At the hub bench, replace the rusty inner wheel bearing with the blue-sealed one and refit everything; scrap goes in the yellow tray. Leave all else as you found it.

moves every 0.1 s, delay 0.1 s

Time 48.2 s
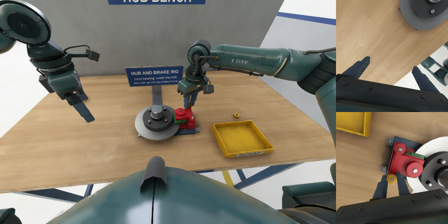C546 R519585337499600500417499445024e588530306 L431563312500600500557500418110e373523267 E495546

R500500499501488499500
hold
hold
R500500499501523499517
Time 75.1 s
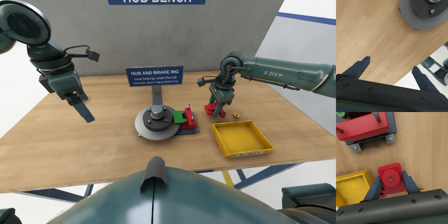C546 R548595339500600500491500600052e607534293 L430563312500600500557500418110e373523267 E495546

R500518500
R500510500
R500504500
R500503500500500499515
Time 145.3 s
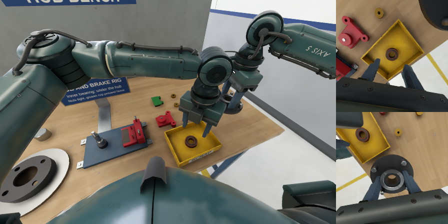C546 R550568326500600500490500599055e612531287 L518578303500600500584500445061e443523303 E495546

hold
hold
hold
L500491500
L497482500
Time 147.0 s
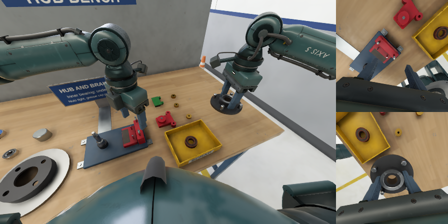C546 R550569326500600500490500599055e612531287 L465571306498600497580500440071e394525290 E495546

L447505502498502501500e464507467
L447504502499502501500e467507465
L447504502499502501500
L447504502499502502500
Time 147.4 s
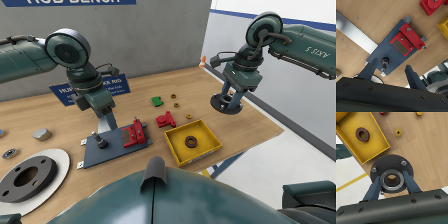C546 R550569326500600500490500599055e612531287 L442573307497600495578499437071e378528275 E495546

L448504503
L448505503499502501500
L447505502499502501500
L447504502499502502500
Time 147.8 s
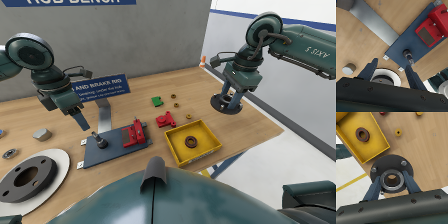C546 R550569326500600500490500599055e612531287 L422575308495600493577499436071e368532260 E495546

L447504502499502502500
L448504503500502501500
L447504502500502501500
L447505502499502502500
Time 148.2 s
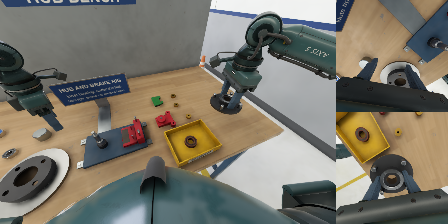C546 R550569326500600500490500599055e612531287 L398577309494599492575499433071e363535248 E495546

L448505502499502502500
L448505503499502501500e499499490
L447504502499502501500e499498494
L447504503500502502500e500498497
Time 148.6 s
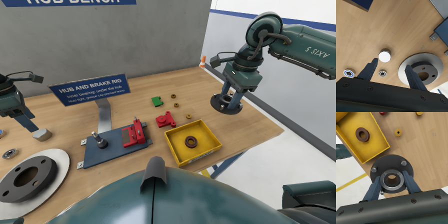C546 R550569326500600500490500599055e612531287 L372579310492599490572499431071e362536242 E495546

L448505503500502502500e500499501
L448504503499502502500e501501505
L448504503499502501500
L448505503500502501500
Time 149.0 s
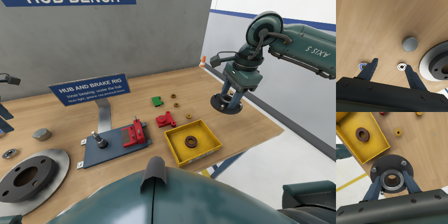C546 R550569326500600500490500599055e612531287 L349581311490599489570499429071e362536242 E495546

L447505503500503502500
L449505504499503502500
L456513504
L465521503500501502500
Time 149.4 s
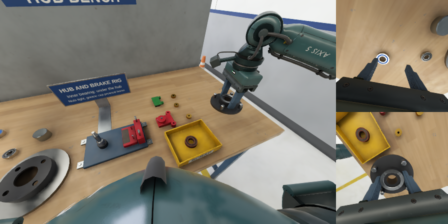C546 R550569326500600500490500599055e612531287 L325583311489599488568499427071e364536251 E495546

L479522502
L492519502
L498511502
hold
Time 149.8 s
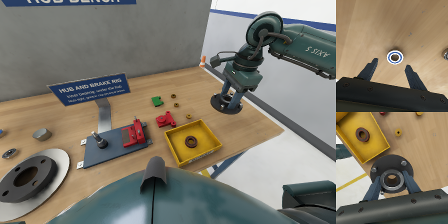C546 R550569326500600500490500599055e612531287 L315592312488598488567499426071e367538258 E495546

hold
hold
L503504499
L505509498
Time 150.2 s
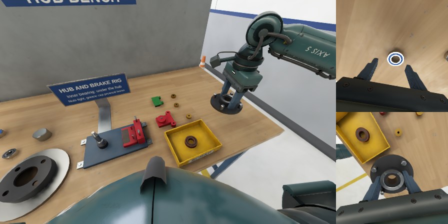C546 R550569326500600500490500599055e612531287 L315593312487598488567500426071e367539258 E495546

L504513497
L503514498500501500489
L502513499
L501511499
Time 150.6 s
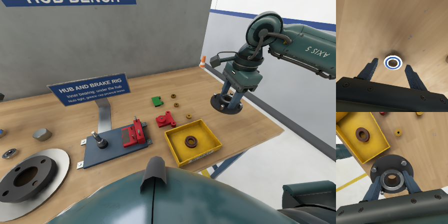C546 R550569326500600500490500599055e612531287 L317598311487598488567500426067e366541256 E495546

hold
L500502500
hold
L500500500500500500476
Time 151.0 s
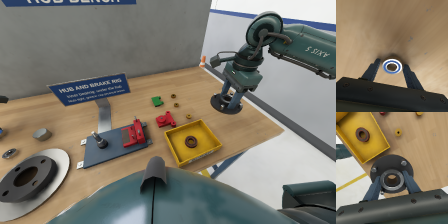C546 R550569326500600500490500599055e612531287 L317601311487598488567500426060e366542255 E495546

hold
hold
hold
hold
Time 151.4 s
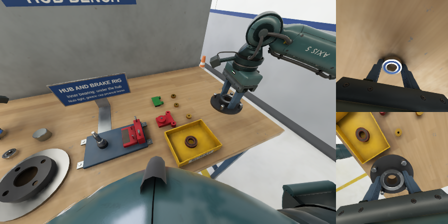C546 R550569326500600500490500599055e612531287 L317601311487598488567500426047e366542255 E495546

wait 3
L500494500
L500487500
L500481500e499490499
L500478499
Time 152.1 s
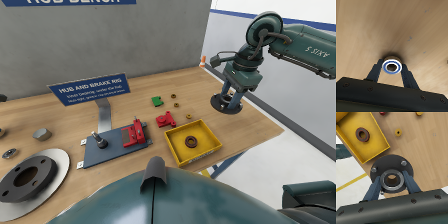C546 R550569326500600500490500599055e612531287 L317598311487598488567500425047e366541255 E495546

L500480499
L500486500
hold
L500498500
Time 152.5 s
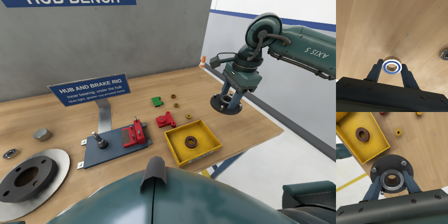C546 R550569326500600500490500599055e612531287 L317591311487598488567500425047e366538255 E495546

hold
hold
B499502503
B496507511
B491515522
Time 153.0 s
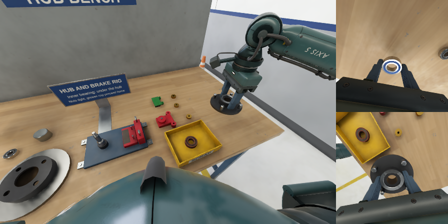C546 R550569326500600500490500599055e611531287 L317590311487598488567500425047e365538255 E495546

B487522532
B484527540
B482530545
B481531547
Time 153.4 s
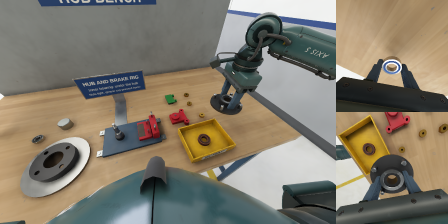C546 R550569326500600500490500599055e612531287 L317590311487598488567500426047e366538255 E495546

B482530545
B484526540
B487521533
B491515523
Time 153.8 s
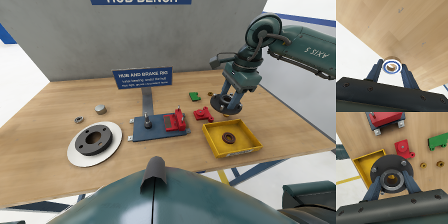C546 R550569326500600500490500599055e612531287 L317591311487598488567500426047e366538255 E495546

B495508512
hold
hold
hold
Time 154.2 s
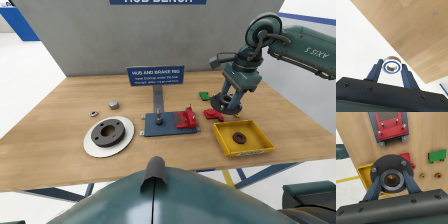C546 R550569326500600500490500599055e612531287 L317591311487598488567500425047e366538255 E495546

hold
hold
hold
L501499500
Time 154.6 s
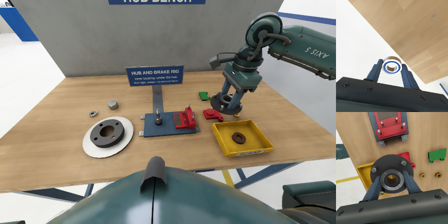C546 R550569326500600500490500599055e612531287 L317591311487598488567500425047e366538255 E495546

L508498500
L518496501
L531495503
L542495504
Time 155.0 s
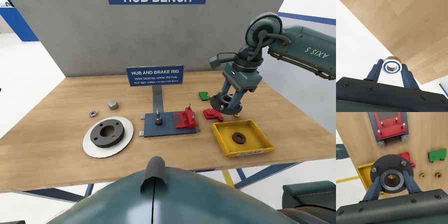C546 R550569326500600500490500599055e612531287 L323589312486598488567500426047e365538252 E495546

L549495504
L552495504
L553495504
L553496504
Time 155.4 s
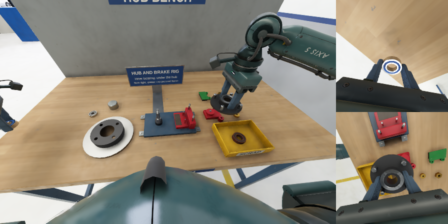C546 R550569326500600500490500599055e612531287 L344587314486598488567501425047e363538246 E495546

L553495504e502497504
L553495505e503496508
L553495505e503498511
L553495505e505498516
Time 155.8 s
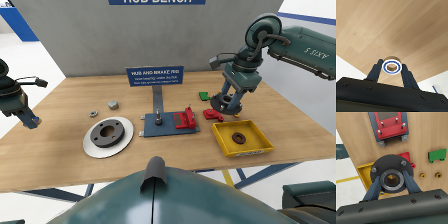C546 R550569326500600500490500599055e612531287 L365586316486598489567501426047e363537248 E495546

L553495505
L552495504
L552495504
L553495504
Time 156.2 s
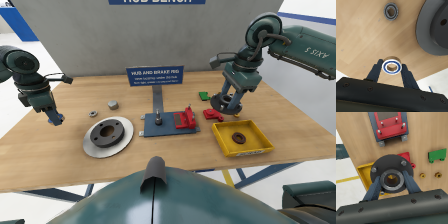C546 R550569326500600500490500599055e612531287 L391583318486598488567500426047e366536256 E495546

L553495504e514496528
L552495505e517495530
L552494505e519494530
L552495504e522495531
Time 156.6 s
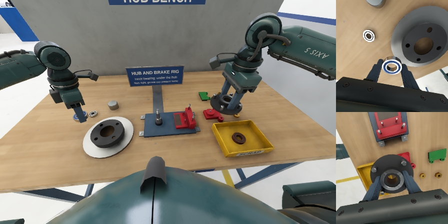C546 R550569326500600500490500599055e612531287 L414581320486598488567500425047e372535268 E495546

L552495504e525487530
L552495504e528487530
L552494505e530492529
L552494505e534494529
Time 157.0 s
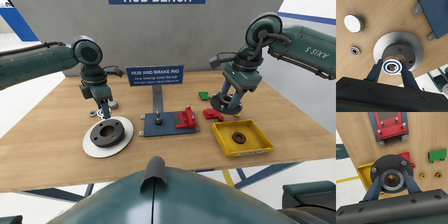C546 R550569326500600500490500599055e612531287 L437578322486598488567500425047e383530282 E495546

L552495504e537487526
L552495504e539484523
L552494504e541488521
L552494504e542494519
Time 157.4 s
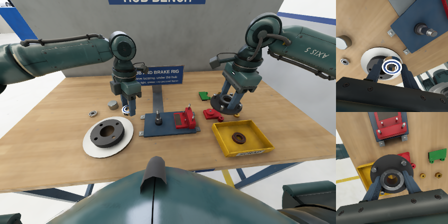C546 R550569326500600500490500599055e612531287 L460576324486598488567500425047e400526294 E495546

L550495504e543495516
L545496504
L533498503
L520500501
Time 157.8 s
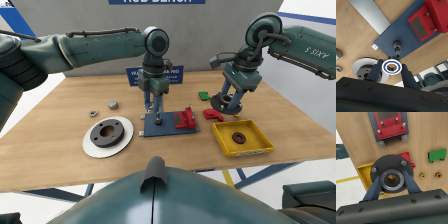C546 R550569326500600500490500599055e612531287 L481574326486598488567500425047e419523301 E495546

L509501501
hold
hold
hold
L499505500
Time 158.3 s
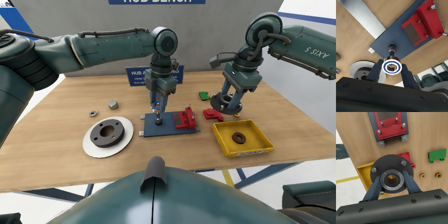C546 R550569326500600500490500599055e612531287 L485575326487598488567500425047e424523302 E495546

L499512501
L500520501
L500525500501501500500
L500526500
